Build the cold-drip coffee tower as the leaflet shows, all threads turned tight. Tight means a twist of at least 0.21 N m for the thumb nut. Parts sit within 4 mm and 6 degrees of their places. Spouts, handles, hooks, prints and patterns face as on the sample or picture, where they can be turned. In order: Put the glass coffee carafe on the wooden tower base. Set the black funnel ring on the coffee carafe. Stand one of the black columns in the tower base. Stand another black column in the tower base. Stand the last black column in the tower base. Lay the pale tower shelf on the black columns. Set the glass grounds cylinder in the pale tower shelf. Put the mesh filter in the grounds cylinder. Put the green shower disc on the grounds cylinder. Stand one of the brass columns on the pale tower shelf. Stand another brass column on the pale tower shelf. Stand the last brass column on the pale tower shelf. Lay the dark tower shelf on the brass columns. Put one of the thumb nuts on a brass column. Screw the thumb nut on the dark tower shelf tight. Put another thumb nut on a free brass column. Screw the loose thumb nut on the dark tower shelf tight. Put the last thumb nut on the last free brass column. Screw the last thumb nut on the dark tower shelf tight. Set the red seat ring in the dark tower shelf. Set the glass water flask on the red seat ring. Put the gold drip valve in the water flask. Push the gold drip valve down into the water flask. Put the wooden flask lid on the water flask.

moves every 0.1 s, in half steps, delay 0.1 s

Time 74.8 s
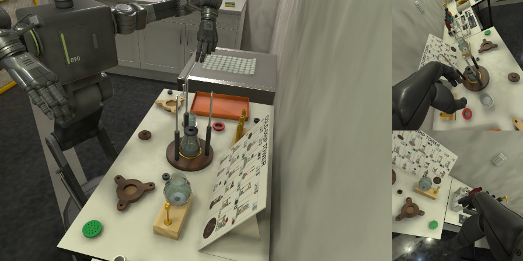C537 R417598395500600500588500453096t515488623i521606624m504606625r487607622l472604602e329589391 L508615521486599499502501600034t515477624i523429626m506429625r490460566l479461560e485587612

L464560574500538494500
L465566566500538496500e448488536
L463572559500540494500
L462576550500540494500
L460580545500538496500
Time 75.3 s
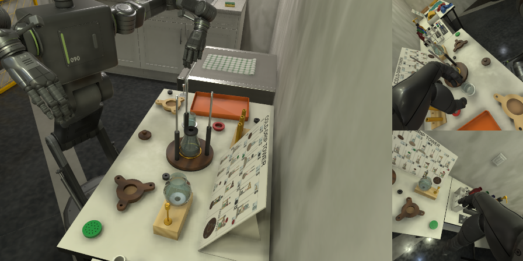C537 R417598395500600500588500453096t515488623i521606624m504606625r487607622l472604602e329589391 L498633538493600503536500593034t515477624i523429626m506429625r490460566l479461560e471583622

L458580538500538496500
L456582533500538496500
L455584530499538497500
L452586527497540497500
L451586522497538497500
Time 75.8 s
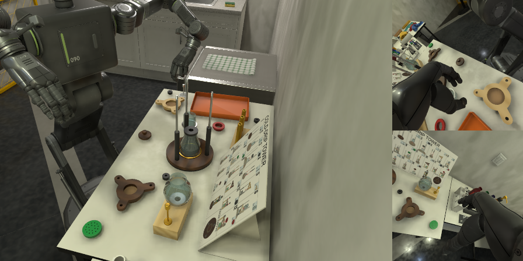C537 R417598395500600500588500453096t515488623i521606624m504606625r487607622l472604602e329589391 L486655547497600503566500575034t515477624i523429626m506429625r490460566l479461560e469581623

L447588521497538497500
L446590520497538497500
L449588517497536497500
L454586515498534499500
L466568511498526499500
